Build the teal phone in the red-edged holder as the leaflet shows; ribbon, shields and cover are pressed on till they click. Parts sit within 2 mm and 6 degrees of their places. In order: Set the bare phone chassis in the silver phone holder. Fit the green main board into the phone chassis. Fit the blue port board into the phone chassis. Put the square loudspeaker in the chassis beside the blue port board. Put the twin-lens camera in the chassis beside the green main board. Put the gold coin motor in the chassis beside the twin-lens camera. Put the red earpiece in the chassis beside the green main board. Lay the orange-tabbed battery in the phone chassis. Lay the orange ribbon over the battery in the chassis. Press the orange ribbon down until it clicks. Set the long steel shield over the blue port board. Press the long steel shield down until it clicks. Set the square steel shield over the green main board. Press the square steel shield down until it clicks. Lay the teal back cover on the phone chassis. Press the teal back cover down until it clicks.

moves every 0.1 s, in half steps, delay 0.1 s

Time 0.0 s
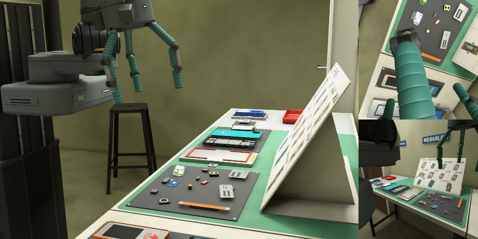C512 R482529459517599499567489573128e449432509

hold
B500505500
B500518500
B500534501
B500544501
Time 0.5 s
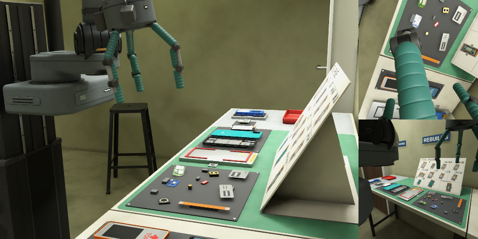C512 R484529465517599499567489573128e452432516

B500544501
B500536500
B500521500
hold
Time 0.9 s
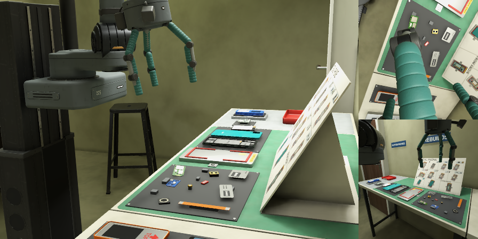C512 R491529481517599498567490573128e458432532

hold
hold
hold
hold
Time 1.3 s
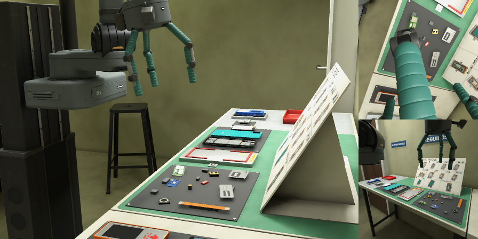C512 R490529480517599499567489573128e458432531

hold
hold
R501500502498490501482
R505500510498480501500
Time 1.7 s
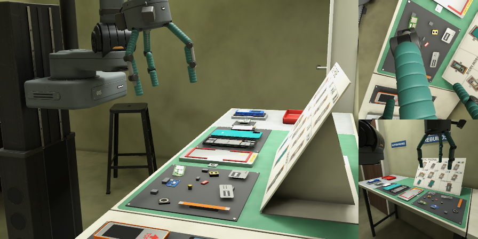C512 R490529480517599499565490576127e458432531

R513500520495472503500
R518500530495468503500
R526500539495464503500
R527500543495464503500
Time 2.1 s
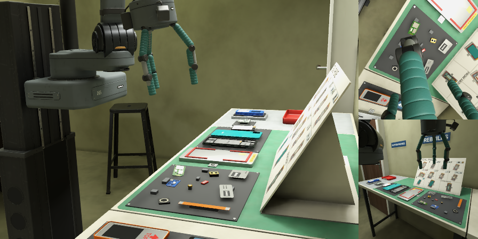C512 R494529487515599499545494589110e458432535

R529500544495464503500
R529500544495464503500
R526504545497464503500
R526510545497466503500
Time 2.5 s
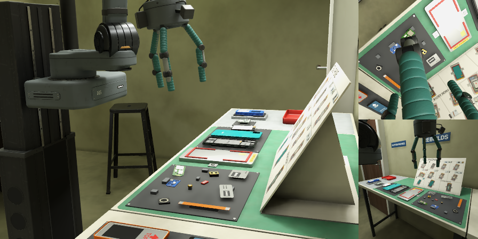C512 R500530497513599499518499598110e459432541

R529518544495466503500
R529526544495464503500
R529530544497464503500
R529530544498464501500
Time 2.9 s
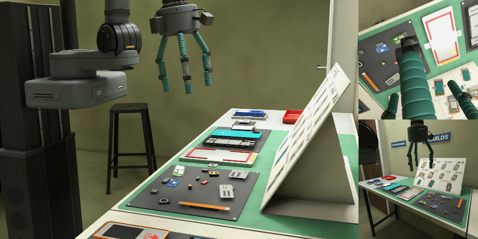C512 R506535506511599499491502600110e462432543

R527530543498464501500
R527530543497464503500
R529530544497464503500
R529530544498466501500
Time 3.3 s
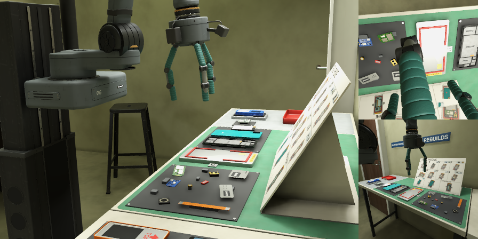C512 R512542516508600499464504593110e468432544

R527530543498466501500
R526530545498464501500
R528530546498464501500
R529530544498464501500
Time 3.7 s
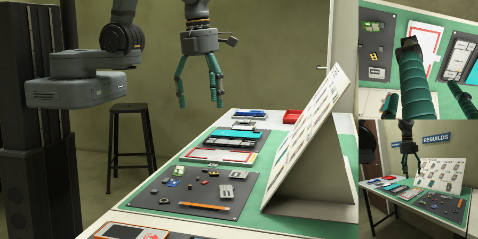C512 R518549526507600499440505580110e475434546

R527530543498464501500
R527530543499466502500
R528530546499464502500
R529530544499464502500
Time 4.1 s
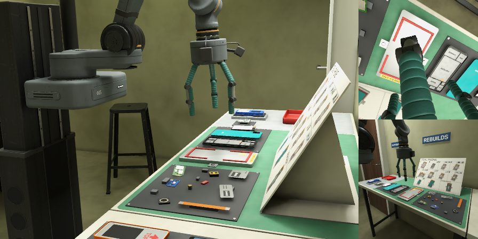C512 R524556536505600499420504559110e484437548

R527530543499464502500
R527528543498464501500
R526528545498466499500
R528530546500466500500
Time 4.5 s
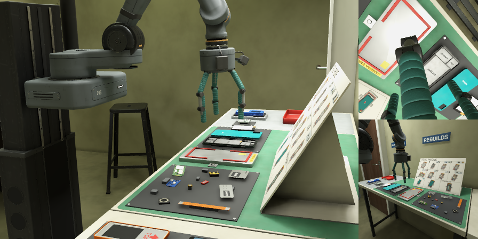C512 R530562546503600499407503535110e493441552

R529530544499464502500
R527530543499464502500
R527530543501464502500
R525530541501464502500
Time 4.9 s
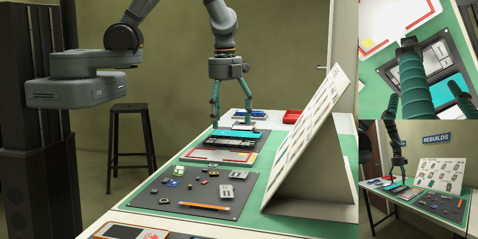C512 R536569556501600500400501508110e502446557

R520528531499466502500
R514526523500468500500
R507516512500478500500
R501508502500490500500
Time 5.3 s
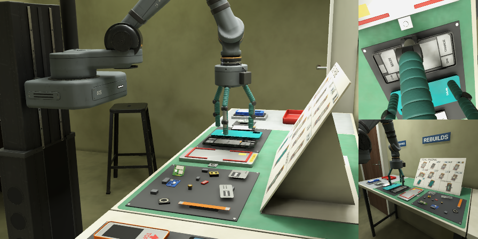C512 R539575561499600499401499485110e508451561

hold
R500502500
hold
R500500500
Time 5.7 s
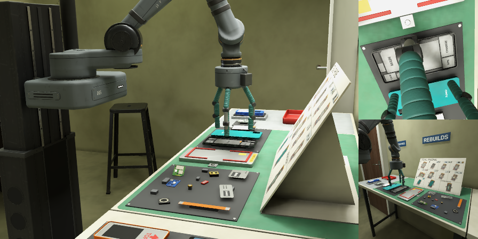C512 R539575561500600499401500484110e508451561

R501502498
R499514498
R497528497502500501500
R496530499
R498522499
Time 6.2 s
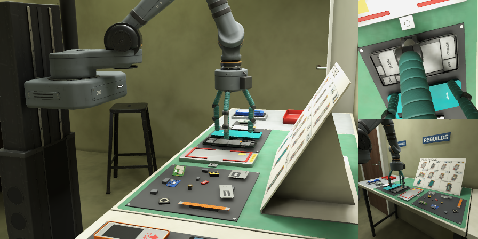C512 R539579561499600500401499484110e511454560

R500514500
R500508500
R500506500
hold
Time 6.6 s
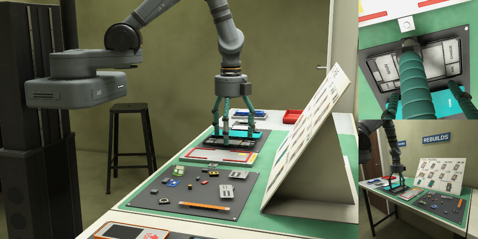C512 R539582561499600500401500484110e513456560

hold
R500500500500500500490
hold
hold
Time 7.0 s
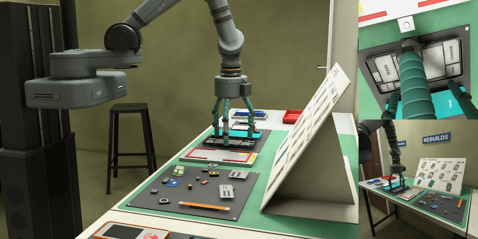C512 R539582561499600500401499484105e513456560

hold
hold
hold
R500490500
R500478500
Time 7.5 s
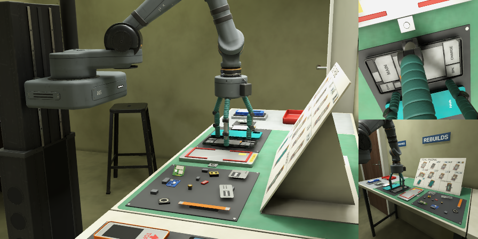C512 R539582561499600500401499484102e512455560

R497468495
R493464488
R487476467
R479492446
